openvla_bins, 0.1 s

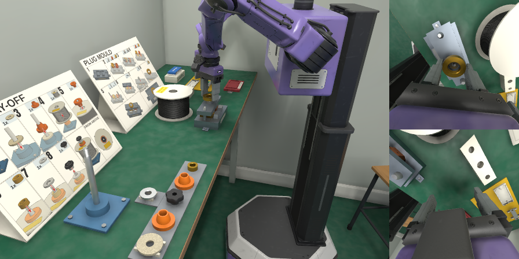R 49 -229 1360, 1 88 48, -67 -35 65, 94. L 59 -135 1188, 0 88 48, -63 -37 68, 53. Base. Camera 553, -1 -88 -48

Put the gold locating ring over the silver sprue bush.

128 128 128 128 128 128 255 128 131 130 128 128 128 116 128 128 128
